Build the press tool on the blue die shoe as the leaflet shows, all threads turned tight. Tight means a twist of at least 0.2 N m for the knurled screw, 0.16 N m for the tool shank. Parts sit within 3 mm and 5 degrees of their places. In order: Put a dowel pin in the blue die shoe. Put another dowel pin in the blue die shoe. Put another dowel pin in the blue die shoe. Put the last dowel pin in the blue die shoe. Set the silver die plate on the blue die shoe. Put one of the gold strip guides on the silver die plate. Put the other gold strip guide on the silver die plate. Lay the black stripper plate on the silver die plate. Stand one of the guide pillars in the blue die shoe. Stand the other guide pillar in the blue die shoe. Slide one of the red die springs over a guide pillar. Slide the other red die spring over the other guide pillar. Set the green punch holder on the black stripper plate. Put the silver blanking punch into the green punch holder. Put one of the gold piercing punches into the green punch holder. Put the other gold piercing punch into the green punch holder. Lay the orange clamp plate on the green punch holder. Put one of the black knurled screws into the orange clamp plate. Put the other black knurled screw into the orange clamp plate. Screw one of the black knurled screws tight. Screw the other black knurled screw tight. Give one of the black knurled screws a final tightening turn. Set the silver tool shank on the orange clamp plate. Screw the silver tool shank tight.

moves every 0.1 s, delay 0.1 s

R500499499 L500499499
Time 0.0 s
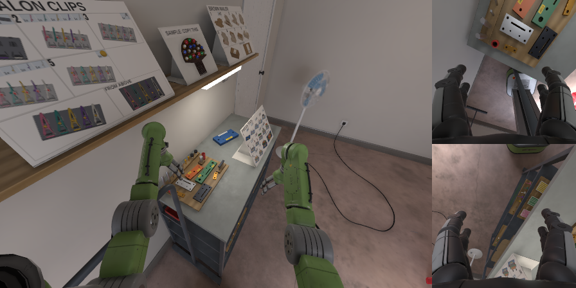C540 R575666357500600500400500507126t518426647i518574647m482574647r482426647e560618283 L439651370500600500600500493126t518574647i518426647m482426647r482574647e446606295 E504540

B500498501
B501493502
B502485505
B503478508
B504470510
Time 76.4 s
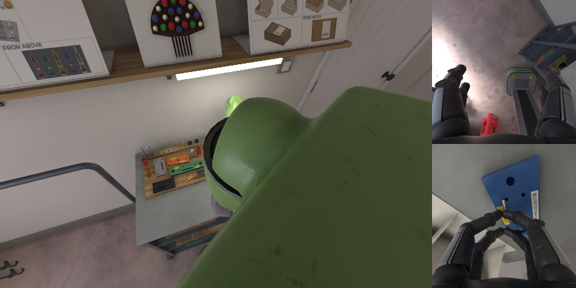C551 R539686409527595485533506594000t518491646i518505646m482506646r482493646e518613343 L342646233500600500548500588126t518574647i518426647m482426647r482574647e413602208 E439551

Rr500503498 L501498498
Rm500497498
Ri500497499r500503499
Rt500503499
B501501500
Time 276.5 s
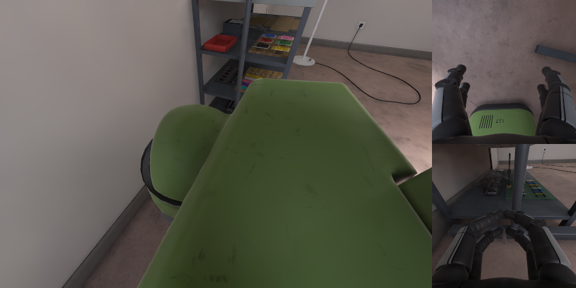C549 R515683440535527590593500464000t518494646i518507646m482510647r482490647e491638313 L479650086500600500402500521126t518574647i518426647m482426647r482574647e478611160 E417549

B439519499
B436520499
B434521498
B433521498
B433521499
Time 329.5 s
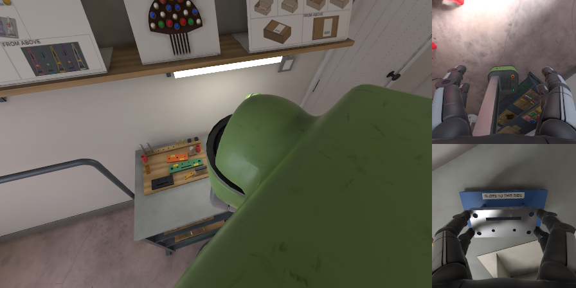C552 R547685414500600501600500494112t518436648i518563647m482563647r482436647e529610340 L425647106500600500418500557126t518574647i518426647m482426647r482574647e455609172 E440552

R500501499
R500501499t500528502i500453499r500550499
R500501499500500500500
R500501498
R500500498
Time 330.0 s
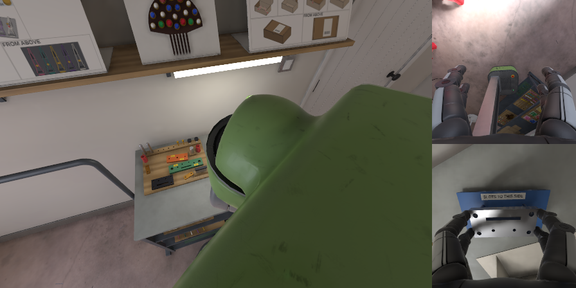C552 R547687414500600500600500494112t518435648i518563647m482563647r482436647e529610340 L425647106500600500418500557126t518574647i518426647m482426647r482574647e455609172 E440552

R500500499
R500501499
R500502499
R500502498
R500502499
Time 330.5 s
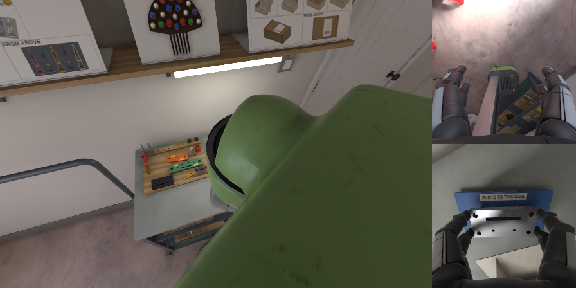C552 R547690414500600500600500494112t518435648i518563647m482563647r482436647e529610341 L425647106500600500418500557126t518574647i518426647m482426647r482574647e455609172 E440552

R500502498
R500502498
R500502499
R500502499
R500502499
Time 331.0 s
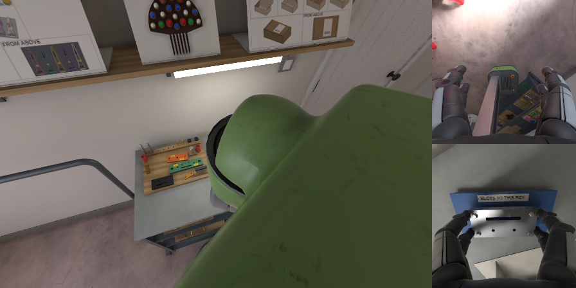C552 R547693414500600500600500494112t518435648i518563647m482563647r482436647e529610341 L425647106500600500418500557126t518574647i518426647m482426647r482574647e455609172 E440552

R500502499
R500502498
R500502499
R500502499
R500502499
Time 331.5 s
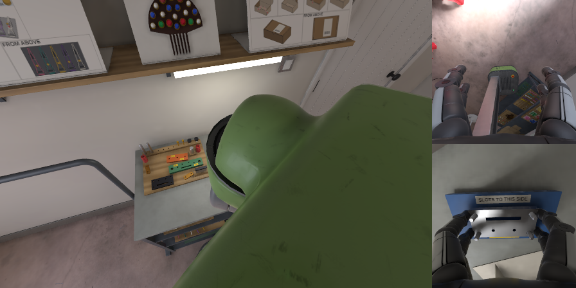C552 R547696414500600500600500494112t518435648i518563647m482563647r482436647e530610342 L425647106500600500418500557126t518574647i518426647m482426647r482574647e455609172 E440552

R500500499
R500499498
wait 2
R500497499
hold
R500497499
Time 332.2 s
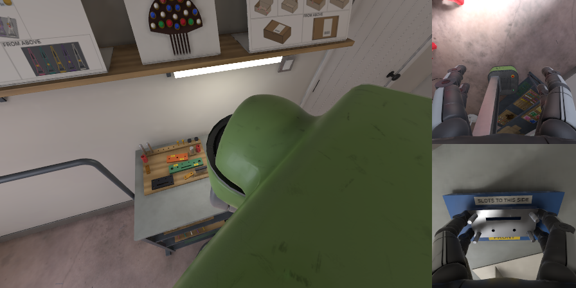C552 R547697415500600500600500494112t518435648i518563647m482563647r482436647e530609343 L425647106500600500418500557126t518574647i518426647m482426647r482574647e455609172 E440552

hold
Rt500526502i500455499m500456499r500548499
R500499499t500512502i500478503m500479503r500523503
Rt500499500i500500501m500500501r500500501
Ri500501500m500501500r500499500
Rt500498500i500501500m500501500r500499500
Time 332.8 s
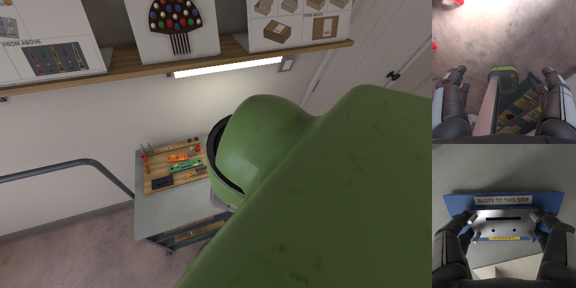C552 R547697415500600500600500494113t518435648i518564647m482564647r482435647e530609344 L425648106500600500418500557126t518574647i518426647m482426647r482574647e455609172 E440552

Ri500501500m500501500r500499500
Rt500497500i500503500m500503500r500497500
Rt500496500i500505500m500506500r500494500
Rm500505500r500496500
Ri500503500r500499500
Rr500501500
R500497499t500500499
R501494499
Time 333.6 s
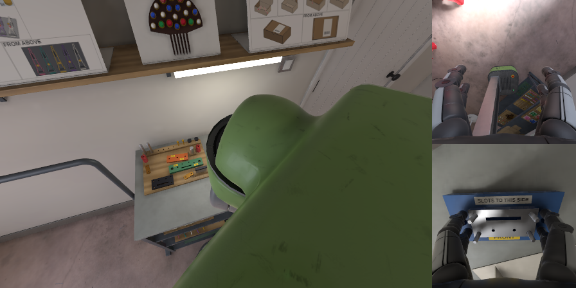C552 R547697415500600500600500494126t518428647i518571647m482572647r482429647e530609344 L425648106500600500418500557126t518574647i518426647m482426647r482574647e455609172 E440552

R501491499
R500490498
R500491499
hold
hold
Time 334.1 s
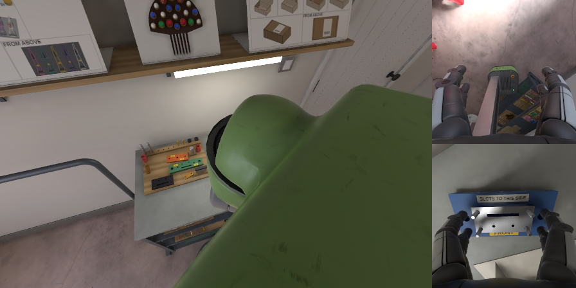C552 R548693415500600501600500494126t518428646i518571647m482572647r482429647e530610342 L425648106500600500418500557126t518574647i518426647m482426647r482574647e456609172 E440552

hold
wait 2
R499500499
hold
hold
R500497499t500501501
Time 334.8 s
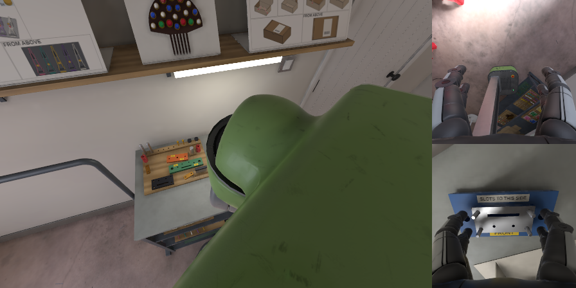C552 R548693415500600500600500494126t518428646i518571647m482572647r482429647e530610342 L425648106500600500418500557126t518574647i518426647m482426647r482574647e455609172 E440552

R500489499t500507501i500495500m500495500r500505500
R499478499t500512500i500489500m500489500r500511500
R497464497500501500500m500489500r500511500
R493454493500502500500t500508499i500490499m500490499r500510499
R486450489499504500500t500505499i500490499m500490499r500510499
